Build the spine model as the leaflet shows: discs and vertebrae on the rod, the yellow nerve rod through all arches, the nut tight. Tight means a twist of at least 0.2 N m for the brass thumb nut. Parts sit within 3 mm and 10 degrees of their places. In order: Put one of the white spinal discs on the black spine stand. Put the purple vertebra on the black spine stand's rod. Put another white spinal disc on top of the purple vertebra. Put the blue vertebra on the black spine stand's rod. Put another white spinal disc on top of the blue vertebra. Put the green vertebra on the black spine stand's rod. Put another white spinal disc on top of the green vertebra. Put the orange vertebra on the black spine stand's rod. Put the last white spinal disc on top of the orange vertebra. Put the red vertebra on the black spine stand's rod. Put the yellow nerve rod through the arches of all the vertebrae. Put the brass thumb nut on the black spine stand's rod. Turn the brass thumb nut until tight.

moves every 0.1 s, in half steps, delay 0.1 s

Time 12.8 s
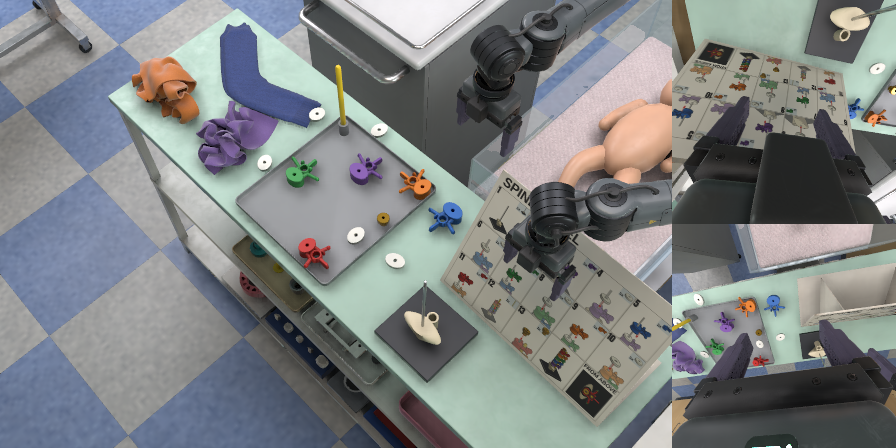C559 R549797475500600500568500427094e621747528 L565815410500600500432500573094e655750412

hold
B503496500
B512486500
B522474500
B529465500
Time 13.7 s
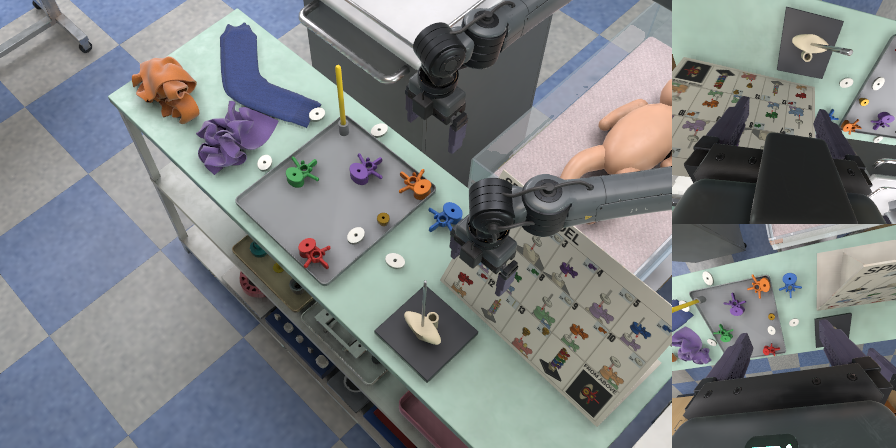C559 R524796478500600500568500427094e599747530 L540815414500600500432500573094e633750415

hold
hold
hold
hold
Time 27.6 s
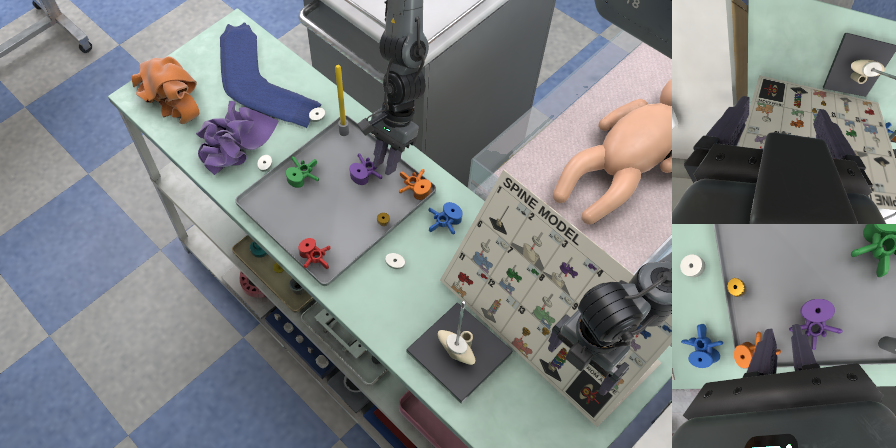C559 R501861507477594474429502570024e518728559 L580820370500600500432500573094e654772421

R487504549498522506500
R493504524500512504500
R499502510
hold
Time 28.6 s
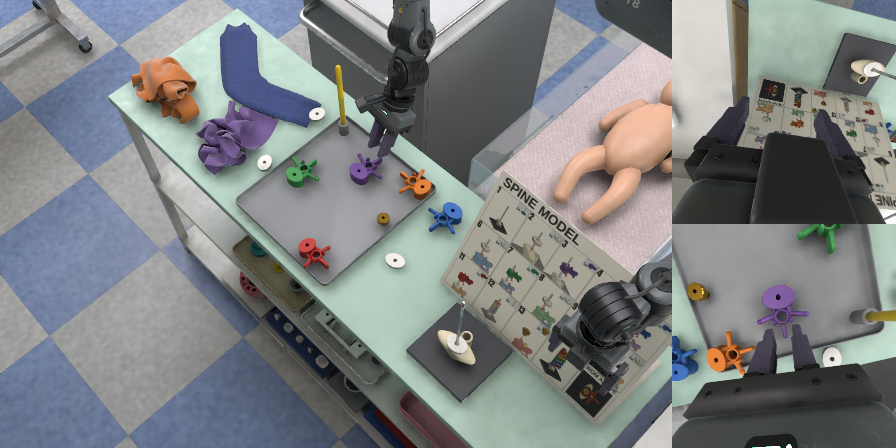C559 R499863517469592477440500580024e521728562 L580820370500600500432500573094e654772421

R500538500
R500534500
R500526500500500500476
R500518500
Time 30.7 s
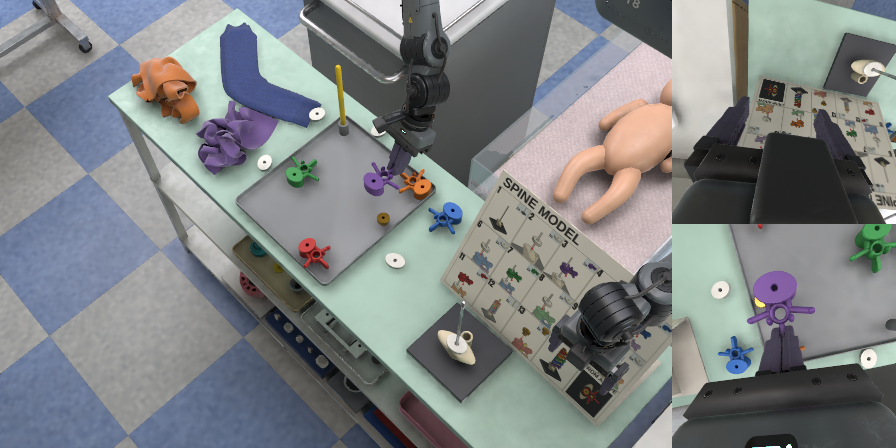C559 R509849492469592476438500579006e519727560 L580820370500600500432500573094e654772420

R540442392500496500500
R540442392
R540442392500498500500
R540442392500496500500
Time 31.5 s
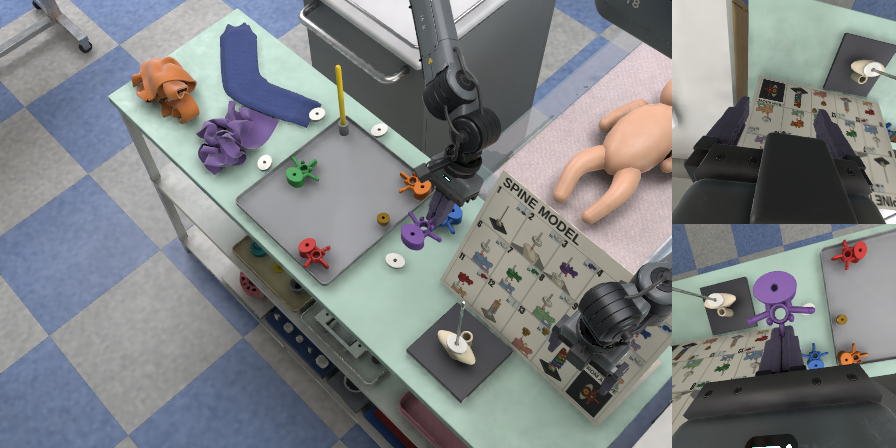C559 R526823444470592474435500576006e523748541 L580820370500600500432500573094e654772420

R540446398
R535450406500498500500
R526462432
R516476457
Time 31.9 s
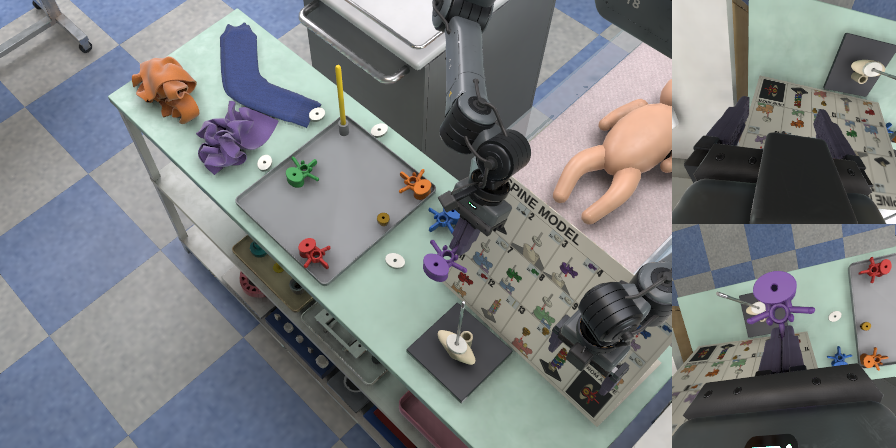C559 R534812422471592474433500574006e543765521 L580820370500600500432500573094e654772420

R507488480
R503494490
R502498496500498500500
hold
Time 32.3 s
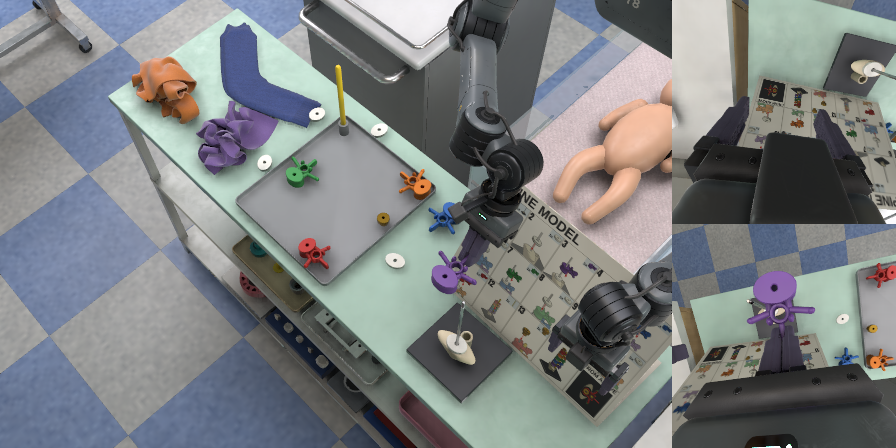C559 R537808415471592474433500574006e547768514 L580820370500600500432500573094e654772420

hold
hold
R508500492
R519500481
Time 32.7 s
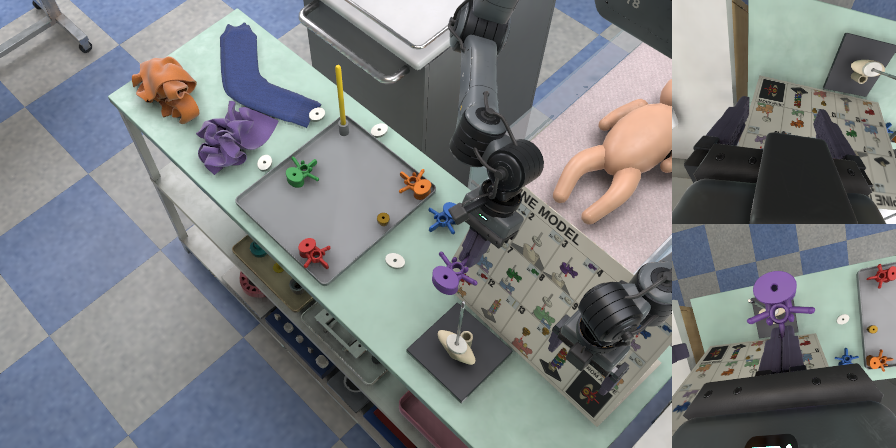C559 R537808415471592474432500574006e548768514 L580820370500600500432500573094e654772421

R528500468498500500500
R534504464
R526508472
R517512485
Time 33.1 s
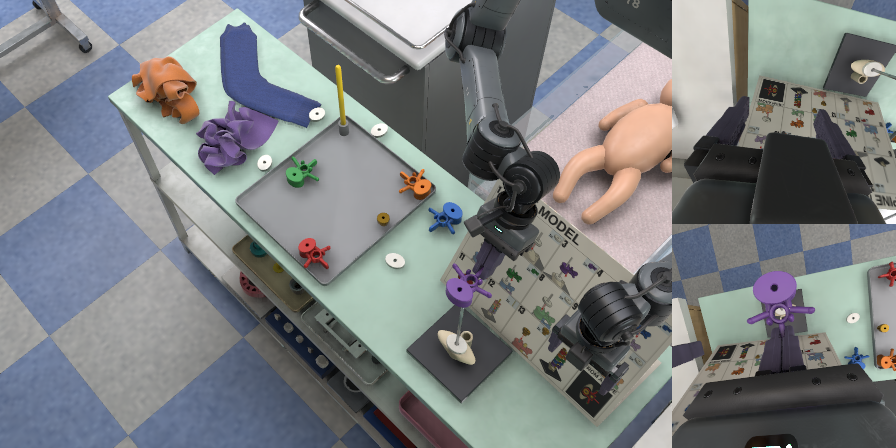C559 R543809409471592473432500574006e545768508 L580820370500600500432500573094e654772420

R506522494
R502536498
R500560498
R500584500e427464484
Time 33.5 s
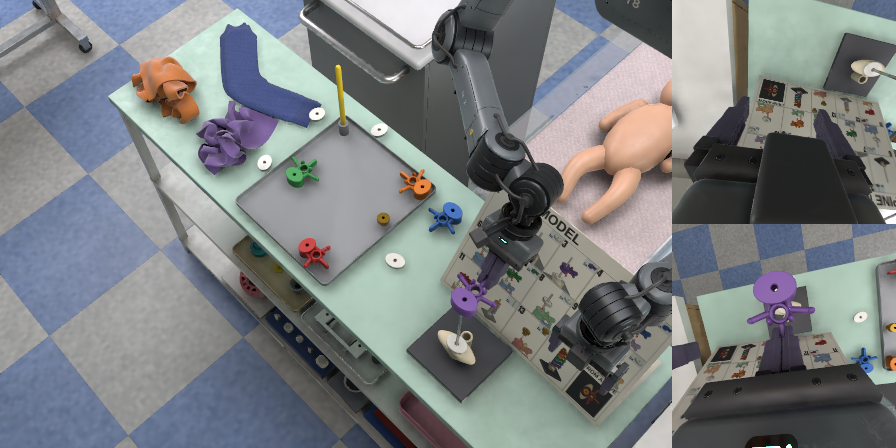C559 R545818407471592473433500574006e535763504 L580820370500600500432500573094e654772420

R500598500e439466477
R502602502e458474470
R500602502e478484465
R500600500e496492464
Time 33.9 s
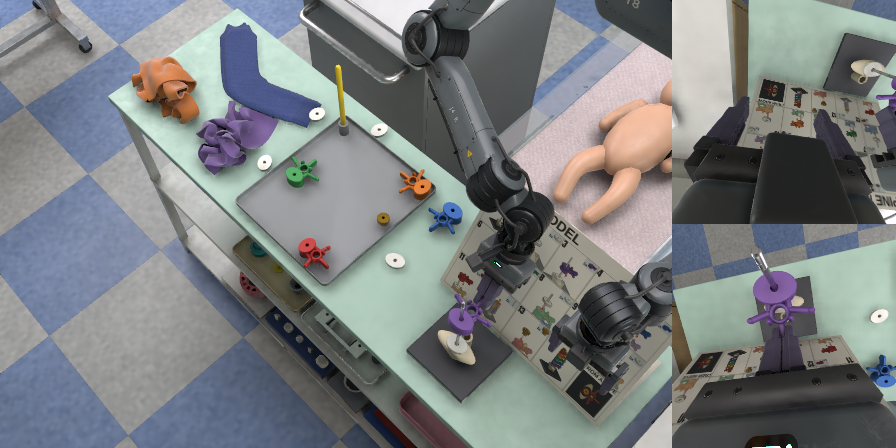C559 R544837407471592473433500574006e526758500 L580820370500600500432500573094e654772420

R500586500e510500467
R502568500e515504475
R502544500
R502522500500500500514
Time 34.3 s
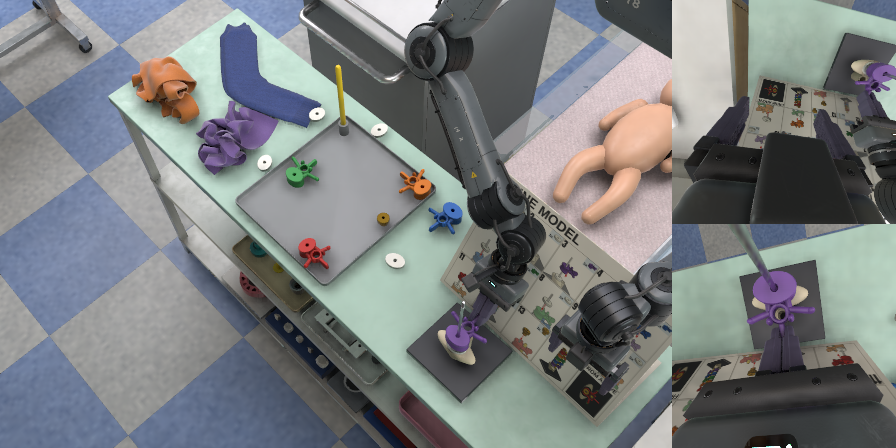C559 R544855407471592473432500574006e527758493 L580820370500600500432500573094e654772420

R502506500500500500513
hold
R500500500
hold
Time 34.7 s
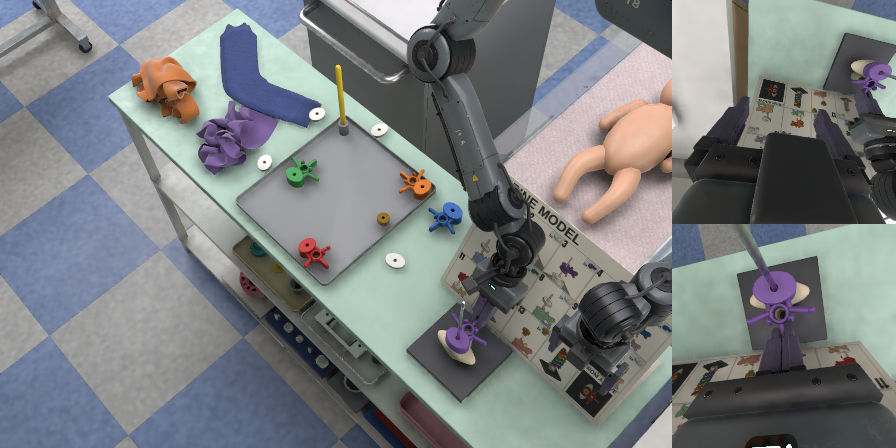C559 R544856407471592473432500574011e528758492 L580820370500600500432500573094e654772420

hold
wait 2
R506490506
R511480515
R506472532500498502500
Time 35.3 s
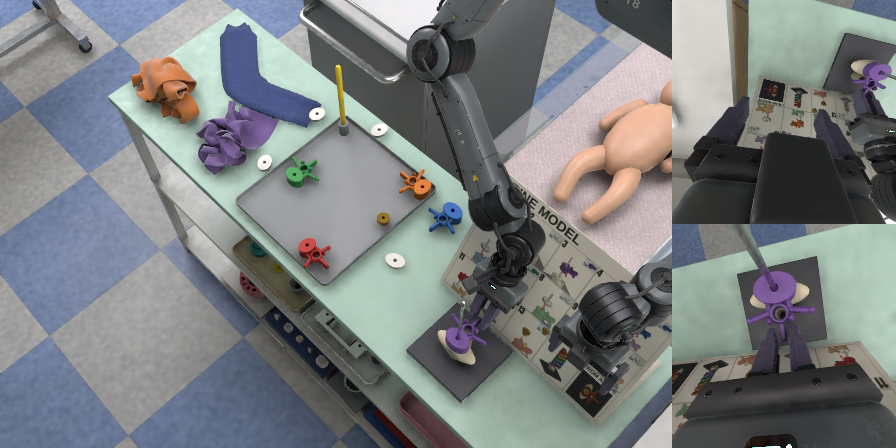C559 R545856408471592473432501574019e528758492 L580820370500600500432500573094e654772421

R491466547498494502540
R459476560498492502540
R432494572496488502540
R416514577496486502540
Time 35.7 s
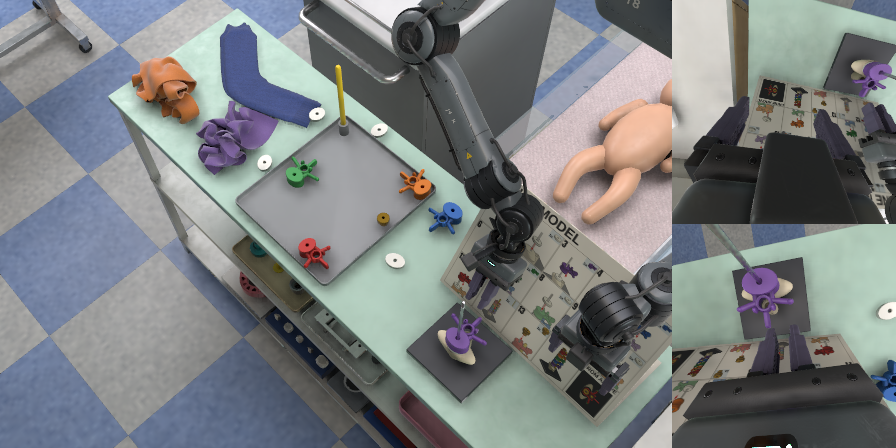C559 R542849417471591471430500571019e520754502 L580820370500600500432500573094e654772421

R412528579496486502537
R414536577496486502500
R414540577496486504500
R416540573496486504500
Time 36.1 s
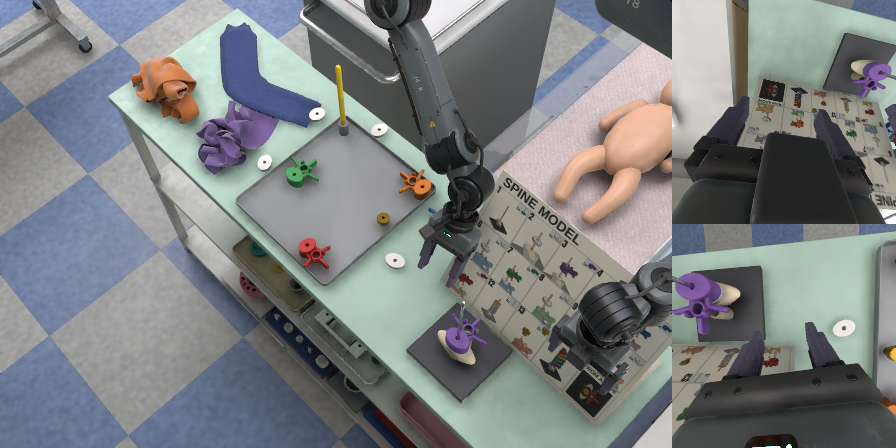C559 R523854434473590465423501563059e509745514 L580820370500600500432500573094e654772421

R422534565496488504500
R441524547496490504500
R464514528
R481508515498498500500
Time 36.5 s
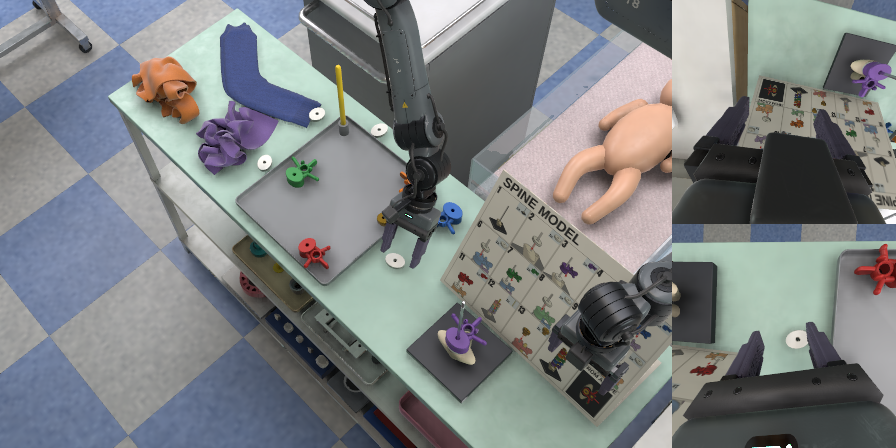C559 R506862449473588460417500555060e507740522 L580820370500600500432500573094e654772421

hold
R498500502
hold
R500500500
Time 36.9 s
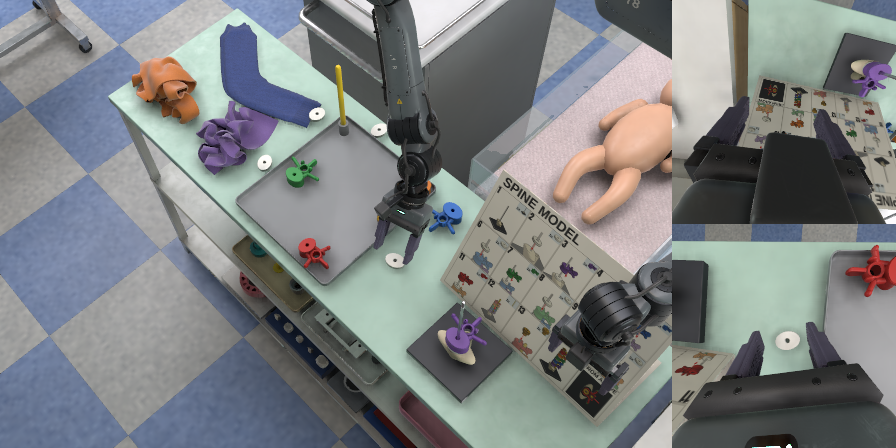C559 R504863450474587459416500555060e507740522 L580820370500600500432500573094e654772421

hold
R500502500500498500500
R502512502500494502500
R502522502498492502500
R504532502498492502500
R502538502498494500500
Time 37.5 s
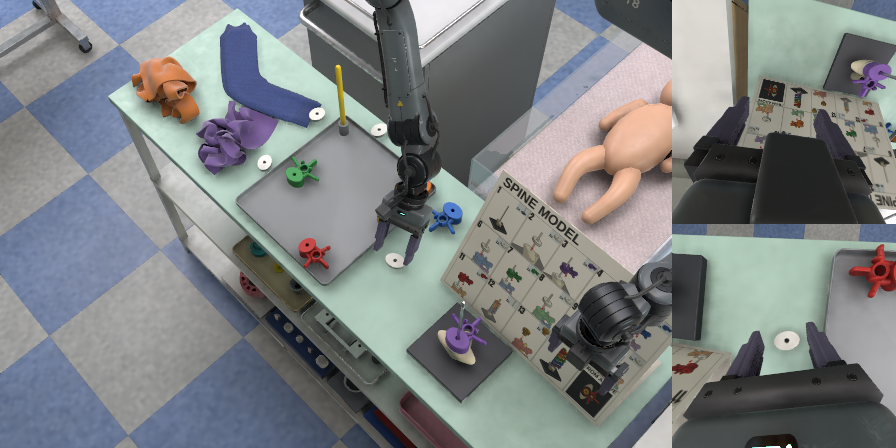C559 R505865450474587458415500552060e508741521 L580820370500600500432500573094e654772420

R502534500
R500526500500500500472
R500518500
R498512500
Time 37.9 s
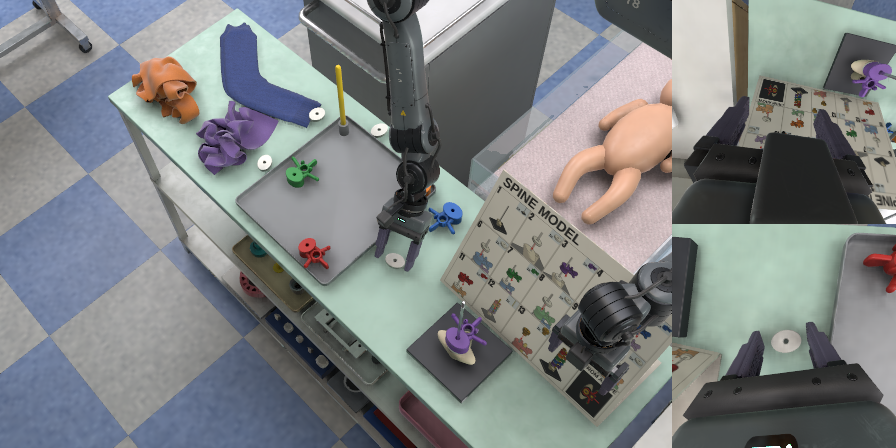C559 R505873450476587457413500550060e511746518 L580820370500600500432500573094e654772420

hold
hold
hold
hold
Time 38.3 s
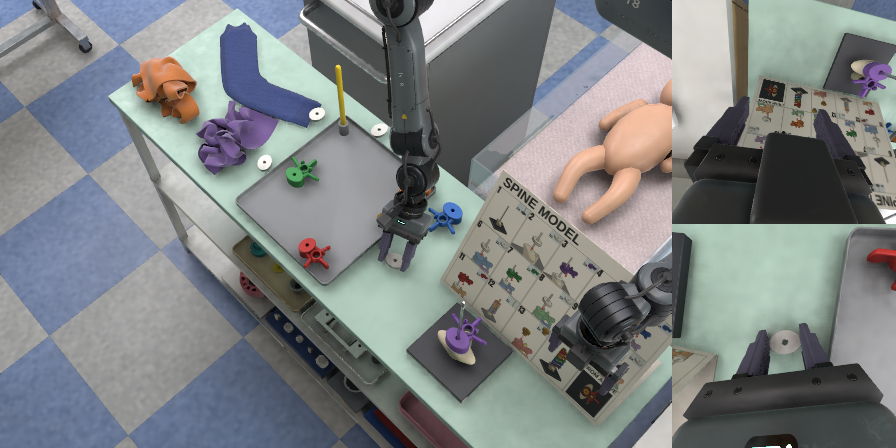C559 R505874450475587457413500550042e512747517 L580820370500600500432500573094e654772420

R500500500
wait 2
R500484500
R502466498
R507442488500502500500
R520422473500504500500
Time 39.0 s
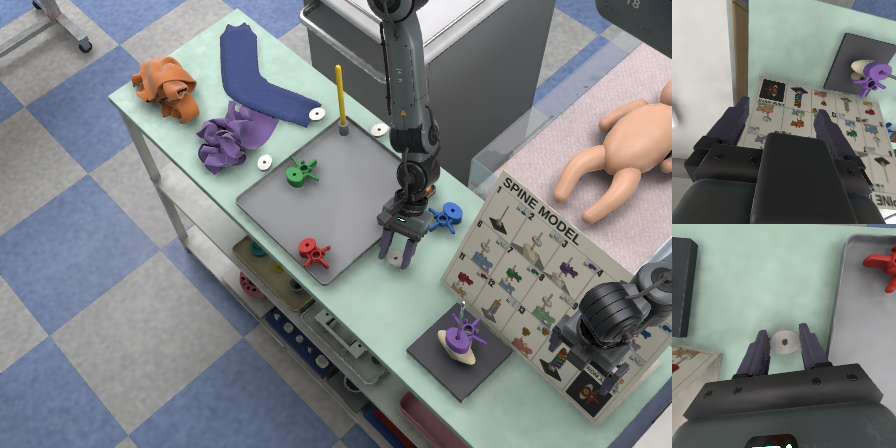C559 R505870450475587457413500550042e510745519 L580820370500600500432500573094e654772421

R533410454500508500500
R545408439500510500500
R552406431500510500500
R556406431502510500500
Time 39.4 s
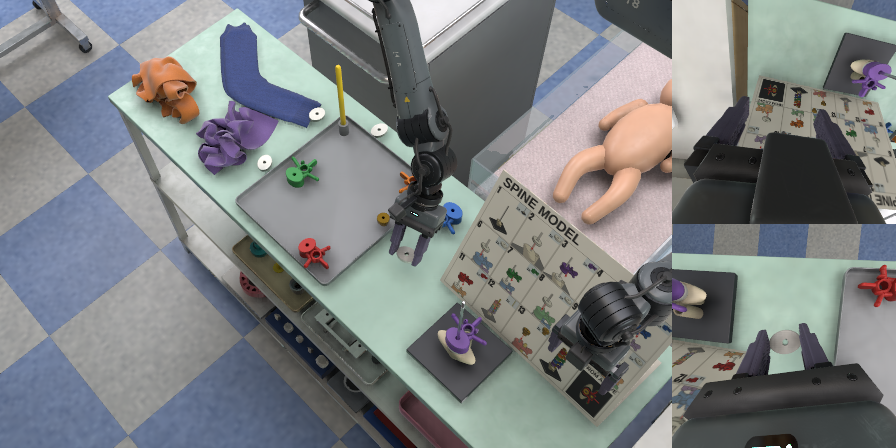C559 R512852441473587458416500554042e505738522 L580820370500600500432500573094e654772421

R556404431500512500500
R556406429500514500500
R554408425500514500500
R552410421500516500500
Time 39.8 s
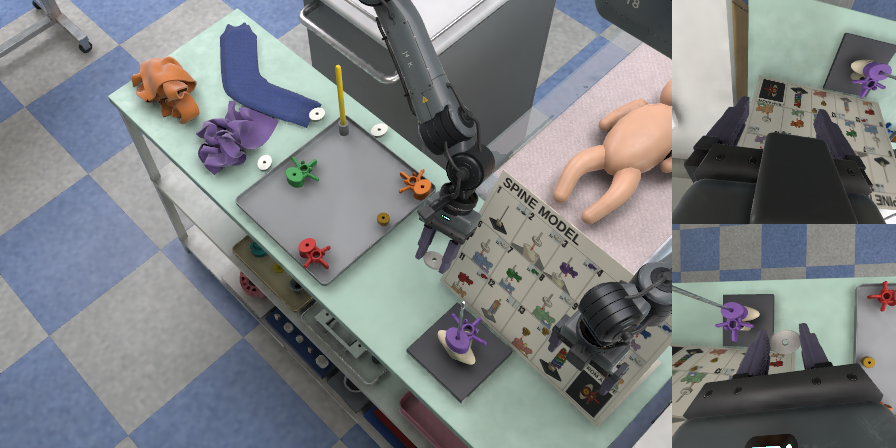C559 R524830426469587461421500562042e505738517 L580820370500600500432500573094e654772420

R543418417500516500500
R533430420500516500500
R521452439500514500500
R510474459502510500500
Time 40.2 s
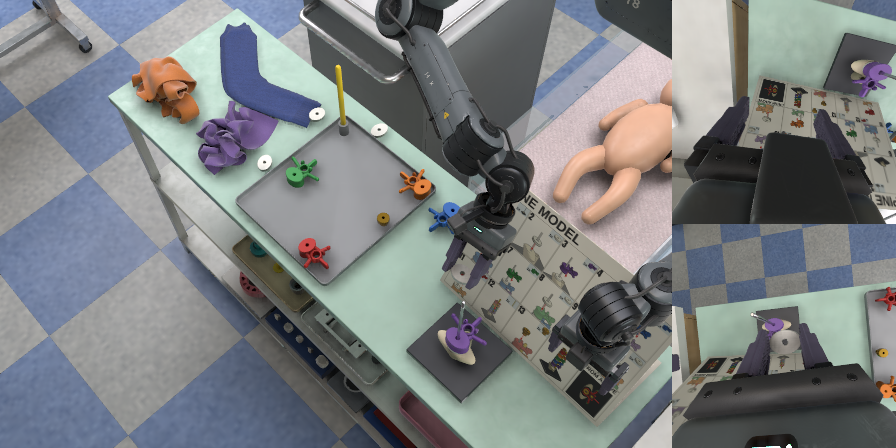C559 R534811406465587464430501571042e522756504 L580820370500600500432500573094e654772420

R503486478
R501494490500502500500
hold
hold
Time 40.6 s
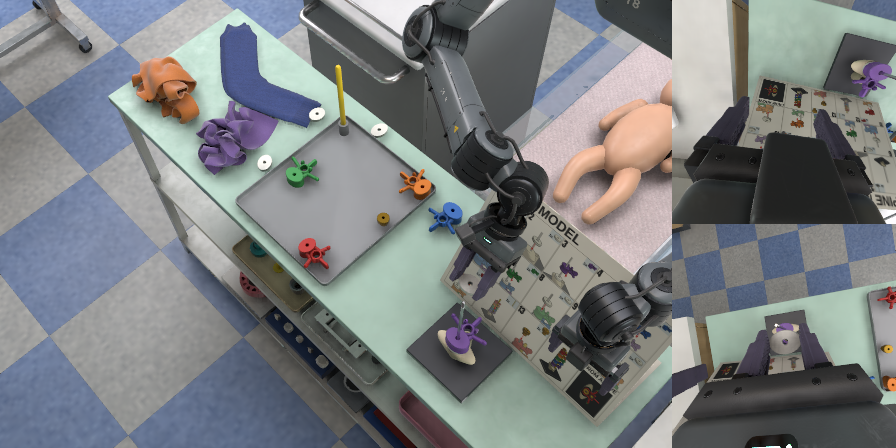C559 R535808402463587466432500574042e526758501 L580820370500600500432500573094e654772420

hold
R495500488
R491500476
R486504471500502500500
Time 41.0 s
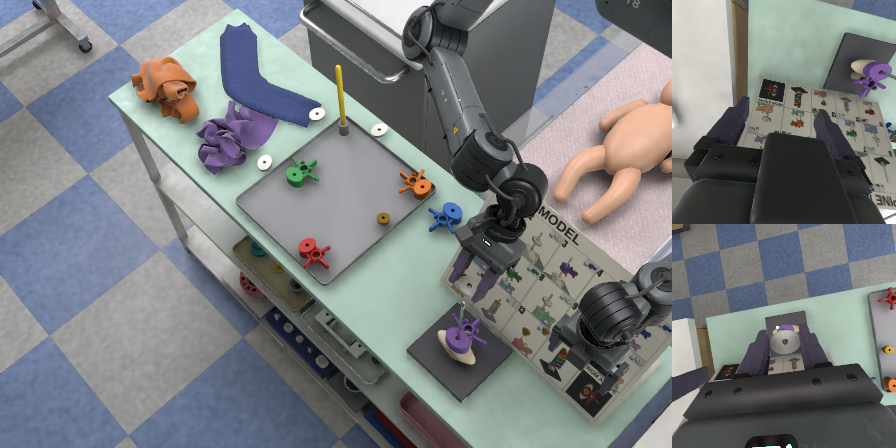C559 R534808400463587466432500574042e526758499 L580820370500600500432500573094e654772421

R488508471
R493512480
R498518492
R498538500
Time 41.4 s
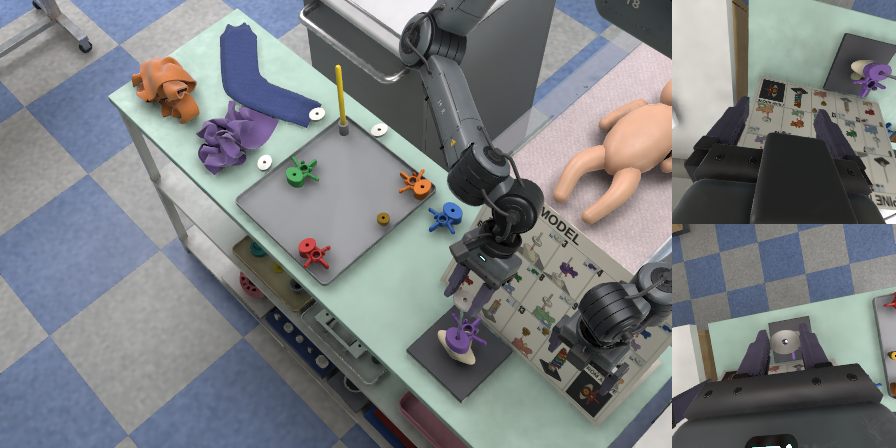C559 R532810396463587467433500574042e524757495 L580820370500600500432500573094e654772420

R500560500
R500602502
R500606500
R500602500
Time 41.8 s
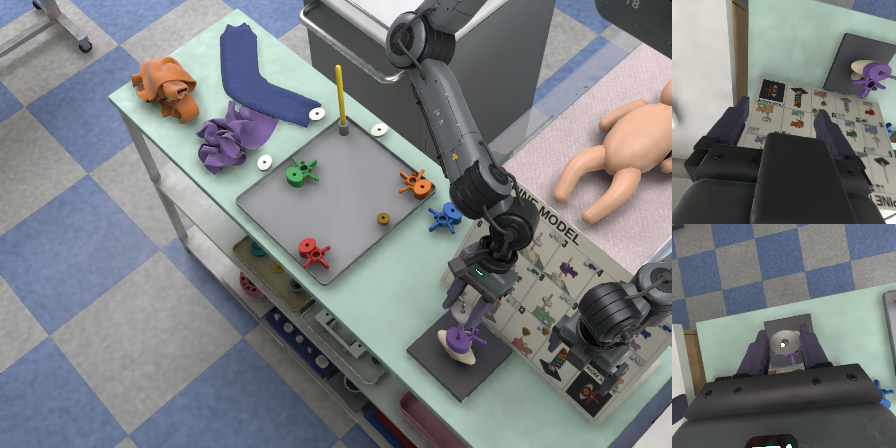C559 R532825396462587467433499575042e519752491 L580820370500600500432500573094e654772420

R500600500
R500586500498500500500
R500568500
R500544500
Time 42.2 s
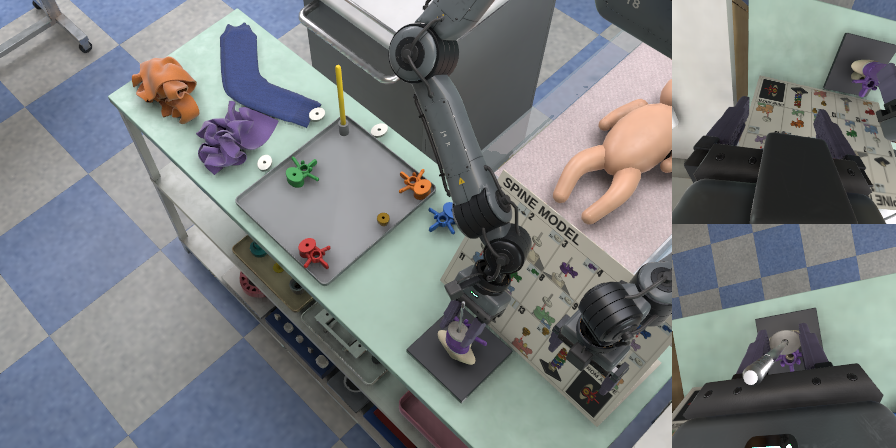C559 R532845396463586467433500574042e520750484 L580820370500600500432500573094e654772420

R502522500500500500515
R502508500500500500510
hold
hold
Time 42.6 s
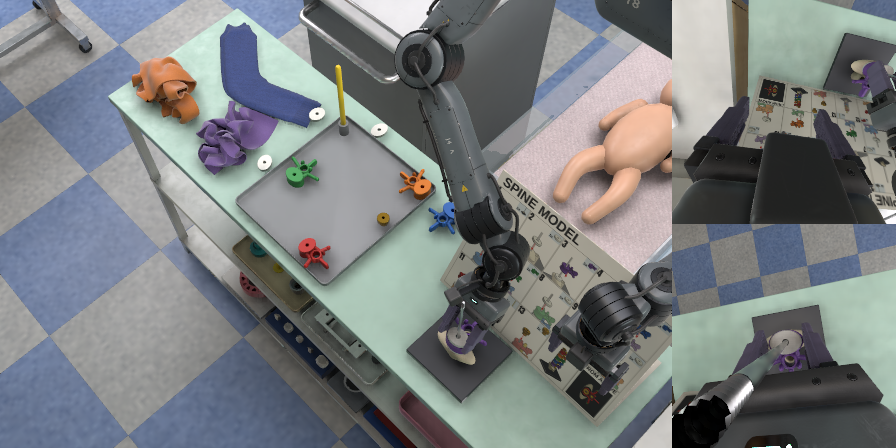C559 R532850396463586466433500574057e522751482 L580820370500600500432500573094e654772420

hold
hold
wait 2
R508494508
R519486519
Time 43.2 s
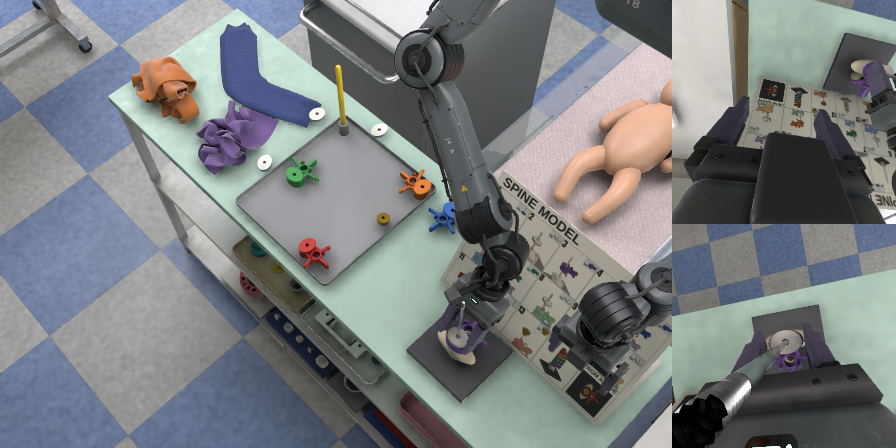C559 R533849396463587466433500574052e522751483 L580820370500600500432500573094e654772421

R530480534500504498500
R535474544498510492500
R525476555495528482500
R508484562492550472472
